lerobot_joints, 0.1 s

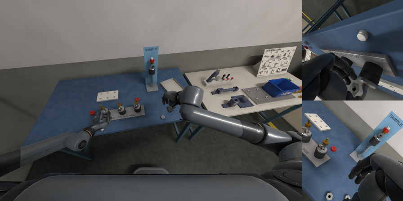R joints 26 60 -49 139 28 -72 54, 463 -99 213, 0 1 -100, 93 37 0, 43, tips 17 17 123, 26 77 124, 6 76 124, -13 40 67. L joints -5 78 -46 99 -111 -26 56, 478 336 88, 98 18 0, -15 81 57, 35, tips 17 -21 123, 26 -73 125, 6 -73 124, -13 -40 66. Torso joints 799. Base. Head 0 52. Camera 126 0 697, 62 0 -79, 0 -100 0
{"right_j1.pos": 25.8, "right_j2.pos": 60.4, "right_j3.pos": -49.4, "right_j4.pos": 138.6, "right_j5.pos": 28.4, "right_j6.pos": -71.9, "right_j7.pos": 54.0, "right_grip.pos": 44, "right_thumb_x.pos": 16.5, "right_thumb_y.pos": 17.3, "right_thumb_z.pos": 123.4, "right_index_x.pos": 26.3, "right_index_y.pos": 76.6, "right_index_z.pos": 124.3, "right_middle_x.pos": 5.6, "right_middle_y.pos": 76.2, "right_middle_z.pos": 124.4, "right_ring_x.pos": -13.1, "right_ring_y.pos": 40.1, "right_ring_z.pos": 66.7, "left_j1.pos": -4.6, "left_j2.pos": 78.4, "left_j3.pos": -46.5, "left_j4.pos": 99.3, "left_j5.pos": -110.6, "left_j6.pos": -26.2, "left_j7.pos": 56.2, "left_grip.pos": 37, "left_thumb_x.pos": 17.0, "left_thumb_y.pos": -21.1, "left_thumb_z.pos": 123.4, "left_index_x.pos": 25.9, "left_index_y.pos": -73.1, "left_index_z.pos": 124.5, "left_middle_x.pos": 5.6, "left_middle_y.pos": -72.8, "left_middle_z.pos": 124.4, "left_ring_x.pos": -13.1, "left_ring_y.pos": -40.1, "left_ring_z.pos": 66.3, "t1.pos": 798.8, "forward.pos": 0.0, "left.pos": 0.0, "turn_left.pos": 0.0, "pan.pos": 0.0, "tilt.pos": 51.9}

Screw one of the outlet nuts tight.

{"right_j1.pos": 25.9, "right_j2.pos": 60.3, "right_j3.pos": -49.4, "right_j4.pos": 138.4, "right_j5.pos": 28.4, "right_j6.pos": -71.9, "right_j7.pos": 54.0, "right_grip.pos": 45, "right_thumb_x.pos": 16.8, "right_thumb_y.pos": 16.7, "right_thumb_z.pos": 123.6, "right_index_x.pos": 26.2, "right_index_y.pos": 76.6, "right_index_z.pos": 124.2, "right_middle_x.pos": 5.6, "right_middle_y.pos": 76.3, "right_middle_z.pos": 124.4, "right_ring_x.pos": -13.2, "right_ring_y.pos": 40.1, "right_ring_z.pos": 66.2, "left_j1.pos": 1.1, "left_j2.pos": 77.3, "left_j3.pos": -53.2, "left_j4.pos": 93.3, "left_j5.pos": -120.2, "left_j6.pos": -38.8, "left_j7.pos": 80.4, "left_grip.pos": 37, "left_thumb_x.pos": 17.1, "left_thumb_y.pos": -21.0, "left_thumb_z.pos": 123.4, "left_index_x.pos": 26.2, "left_index_y.pos": -73.4, "left_index_z.pos": 124.4, "left_middle_x.pos": 5.6, "left_middle_y.pos": -73.1, "left_middle_z.pos": 124.4, "left_ring_x.pos": -13.2, "left_ring_y.pos": -40.0, "left_ring_z.pos": 66.1, "t1.pos": 798.7, "forward.pos": 0.0, "left.pos": 0.0, "turn_left.pos": 0.0, "pan.pos": 0.0, "tilt.pos": 51.9}
